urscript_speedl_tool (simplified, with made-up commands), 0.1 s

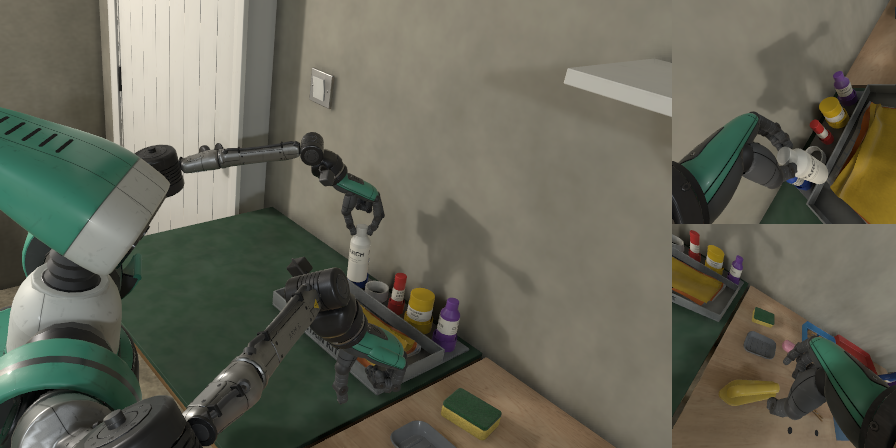R 112 631 745, 0 100 0, 91 0 42, 38, tips 15 10 124, 15 83 125, 6 43 75, -10 40 66, -21 39 59. L 133 659 1321, 14 99 2, -98 14 -13, 20, tips 16 -26 124, 24 -60 125, 7 -62 126, -10 -42 56, -22 -42 51. Base. Camera 850, 5 44 90, 99 -11 0

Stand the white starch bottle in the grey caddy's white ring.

right: speedl(in_tool([0.000, 0.000, 0.000, 0.00, 0.00, 0.00]), a=5)
right: rq_move(155)
right: set_thumb([0.000, 0.000, 0.000])
right: set_index([0.000, 0.000, 0.000])
right: set_middle([0.000, 0.000, 0.000])
right: set_ring([0.000, 0.000, 0.000])
right: set_little([0.000, 0.000, 0.000])
left: speedl(in_tool([-0.023, -0.155, 0.056, -0.01, 0.09, 0.13]), a=5)
left: rq_move(241)
left: set_thumb([0.000, 0.000, 0.000])
left: set_index([0.000, 0.000, 0.000])
left: set_middle([0.000, 0.000, 0.000])
left: set_ring([0.000, 0.000, 0.000])
left: set_little([0.000, 0.000, 0.000])
set_base([0.000, 0.000, 0.00])
